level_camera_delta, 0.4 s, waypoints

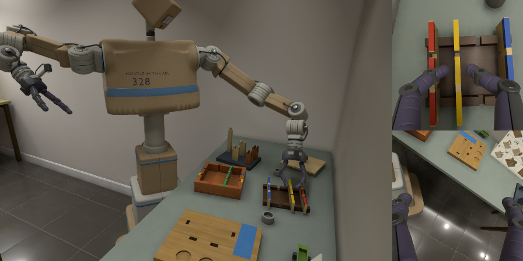R -465 214 812, 70 67 -23, 1 -32 -95, 126, tips 0 -74 146, 0 74 147. L 388 527 862, -13 86 -49, -97 0 26, 23, tips 0 20 146, 0 -20 146. Base. Camera 596, 0 33 94, 100 -1 0

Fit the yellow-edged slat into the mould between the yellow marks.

R500500500 L500520499500499501488t500494500i500505500 B500500500
